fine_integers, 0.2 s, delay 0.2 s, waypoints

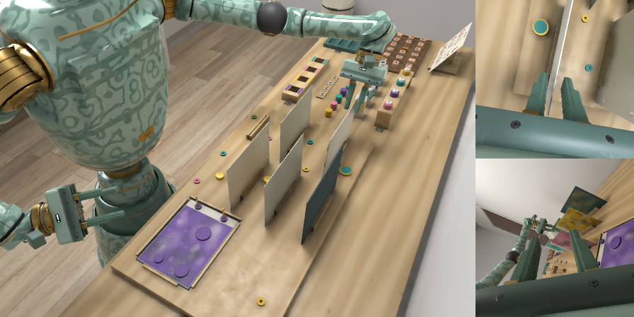R 320 -271 205, 72 69 7, 45 -39 -80, 40. L 615 346 155, -1 -42 -91, -100 0 1, 20. Base. Camera 820 -576 813, -39 61 -69, 86 52 -3
32019,-27075,20541,-16122,1337,-11436,4038,61516,34559,15455,19765,-19718,4263,2001,0,0,0

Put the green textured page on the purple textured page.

34493,-24219,28109,-15598,-4211,-12819,4038,61540,34555,15484,19839,-19764,4222,73,7,0,-3
